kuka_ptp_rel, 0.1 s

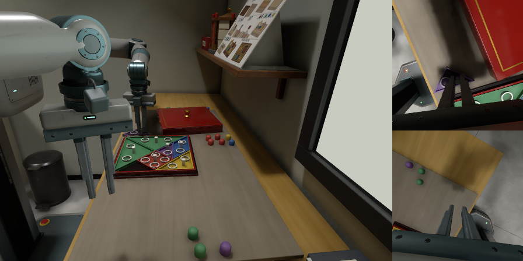R joints 102 76 -97 120 -85 92 -64, 469 -438 969, 0 0 -100, -95 -32 0, 22. L joints 86 37 -100 124 -101 82 -12, 477 145 838, 0 1 -100, 99 -17 0, 13. Torso joints 674. Base. Camera 598 -800 1247, 12 91 -40, 99 -12 4

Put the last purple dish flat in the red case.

L: PTP_REL {A1 0.62, A2 -0.22, A3 0.44, A4 0.14, A5 0.86, A6 0.42, A7 0.19}
L: GRIP(8.2)
